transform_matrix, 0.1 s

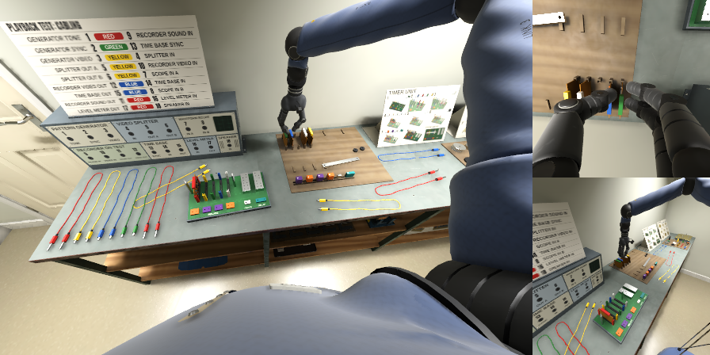R 847 -222 166, -1 0 -100, -2 100 0, 13, tips 0 -19 176, 15 17 178, -15 17 178. Base. Head -7 52. Camera 133 -15 712, 61 -7 -79, -12 -99 0
matrix: -1.000 -0.025 -0.007 0.847 -0.025 1.000 -0.001 -0.222 0.007 0.000 -1.000 0.166; gripper: 0.013; thumb: 0.000 -0.019 0.176; index: 0.015 0.017 0.178; middle: -0.015 0.017 0.178
base: 0.000 0.000 0.000
head: -0.122 0.903

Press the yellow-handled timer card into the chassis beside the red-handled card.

matrix: -1.000 -0.018 -0.001 0.875 -0.018 1.000 0.001 -0.277 0.001 0.001 -1.000 0.166; index: 0.015 0.017 0.177
